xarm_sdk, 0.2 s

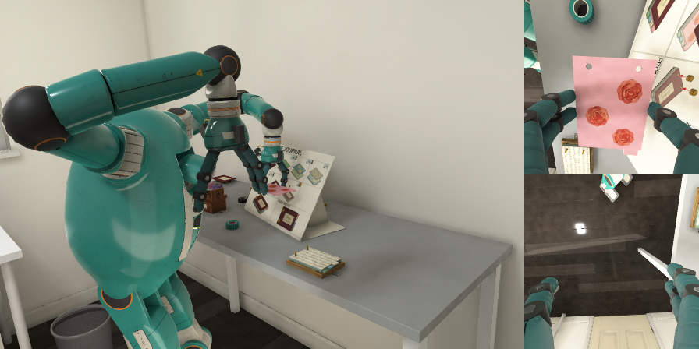R 311 -384 324, 0 0 -100, 68 73 0, 126, tips 0 -75 146, 12 74 147, -12 74 147. L 349 223 162, -4 -2 -100, 69 72 -4, 83, tips 0 51 145, 12 -50 146, -12 -50 146. Base. Camera 440 -1111 539, -9 97 -24, 100 8 -6
right.set_servo_cartesian([310.5, -384.2, 324.2, 179.8, 0.0, 136.8])
right.set_gripper_position(850)
right.move_thumb(0.0, -74.9, 145.6)
right.move_index(11.5, 73.7, 146.7)
right.move_middle(-11.5, 73.7, 146.7)
left.set_servo_cartesian([348.9, 222.7, 162.1, -177.5, -1.1, 136.4])
left.set_gripper_position(561)
left.move_thumb(0.0, 50.7, 145.3)
left.move_index(11.5, -49.7, 146.4)
left.move_middle(-11.5, -49.6, 146.4)
base.move(0.0, 0.0, 0.0)

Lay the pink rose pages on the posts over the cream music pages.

right.set_servo_cartesian([310.5, -384.0, 325.3, 179.6, 0.1, 136.8])
right.move_index(11.5, 73.6, 146.8)
right.move_middle(-11.5, 73.6, 146.8)
left.set_servo_cartesian([377.0, 166.7, 149.1, -177.6, -0.7, 136.4])
left.set_gripper_position(460)
left.move_thumb(0.0, 47.4, 145.4)
left.move_index(11.5, -46.8, 146.5)
left.move_middle(-11.5, -47.0, 146.5)
